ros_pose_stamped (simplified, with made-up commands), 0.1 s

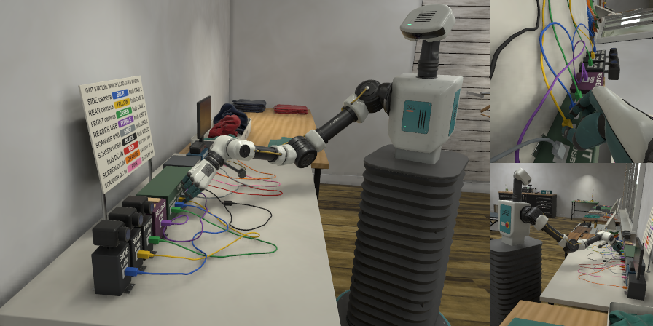R 644 -554 851, 35 -57 -74, 85 53 0, 2, tips 15 34 123, 17 57 125, 6 44 65, -10 41 57, -21 41 52. Base. Camera 1481 284 1325, -78 -56 -28, -59 81 2
pose: {position: {x: 0.6445, y: -0.5541, z: 0.8511}, orientation: {x: 0.453, y: 0.817, z: -0.175, w: 0.312}}
gripper: {position: 0.0016}
thumb: {thumb_x: 0.0152, thumb_y: 0.0339, thumb_z: 0.1235}
index: {index_x: 0.0167, index_y: 0.0571, index_z: 0.1246}
middle: {middle_x: 0.0064, middle_y: 0.0439, middle_z: 0.0650}
ring: {ring_x: -0.0096, ring_y: 0.0409, ring_z: 0.0574}
little: {little_x: -0.0214, little_y: 0.0408, little_z: 0.0524}
base: {forward: 0.0000, left: 0.0000, turn_left: 0.000}

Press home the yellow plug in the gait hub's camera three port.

pose: {position: {x: 0.6448, y: -0.5568, z: 0.8511}, orientation: {x: 0.444, y: 0.822, z: -0.171, w: 0.313}}
gripper: {position: 0.0000}
thumb: {thumb_x: 0.0193, thumb_y: 0.0657, thumb_z: 0.1084}
index: {index_x: 0.0222, index_y: 0.0269, index_z: 0.1076}
middle: {middle_x: 0.0064, middle_y: 0.0439, middle_z: 0.0633}
ring: {ring_x: -0.0096, ring_y: 0.0411, ring_z: 0.0569}
little: {little_x: -0.0213, little_y: 0.0412, little_z: 0.0512}
base: {forward: 0.0000, left: 0.0001, turn_left: 0.000}
